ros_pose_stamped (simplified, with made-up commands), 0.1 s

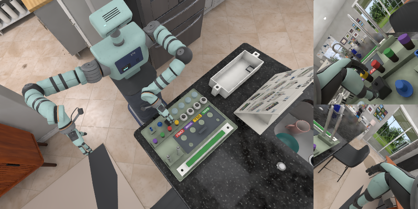R 415 -440 1189, 0 0 -100, 98 -18 0, 81, tips 13 -10 103, 18 89 104, 3 90 105. L 501 -31 986, 29 6 -96, -94 -19 -29, 55, tips 13 -5 105, 20 -73 105, 5 -73 105. Base. Camera 795 -179 1904, -41 15 -90, 59 80 -13
right_pose: {position: {x: 0.4155, y: -0.4401, z: 1.1888}, orientation: {x: 0.768, y: 0.641, z: 0.001, w: 0.002}}
right_gripper: {position: 0.0806}
right_thumb: {thumb_x: 0.0126, thumb_y: -0.0103, thumb_z: 0.1033}
right_index: {index_x: 0.0178, index_y: 0.0890, index_z: 0.1043}
right_middle: {middle_x: 0.0034, middle_y: 0.0896, middle_z: 0.1053}
left_pose: {position: {x: 0.5006, y: -0.0313, z: 0.9861}, orientation: {x: -0.767, y: 0.624, z: -0.092, w: 0.116}}
left_gripper: {position: 0.0553}
left_thumb: {thumb_x: 0.0129, thumb_y: -0.0053, thumb_z: 0.1048}
left_index: {index_x: 0.0196, index_y: -0.0729, index_z: 0.1054}
left_middle: {middle_x: 0.0053, middle_y: -0.0734, middle_z: 0.1051}
base: {forward: 0.0000, left: 0.0000, turn_left: 0.000}

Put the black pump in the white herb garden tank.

right_pose: {position: {x: 0.4154, y: -0.4399, z: 1.1889}, orientation: {x: 0.768, y: 0.641, z: 0.001, w: 0.002}}
left_pose: {position: {x: 0.5006, y: -0.0314, z: 0.9825}, orientation: {x: -0.766, y: 0.626, z: -0.093, w: 0.116}}
left_gripper: {position: 0.0546}
left_thumb: {thumb_x: 0.0130, thumb_y: -0.0049, thumb_z: 0.1048}
left_index: {index_x: 0.0197, index_y: -0.0724, index_z: 0.1053}
left_middle: {middle_x: 0.0053, middle_y: -0.0720, middle_z: 0.1051}
base: {forward: -0.0001, left: -0.0001, turn_left: 0.000}
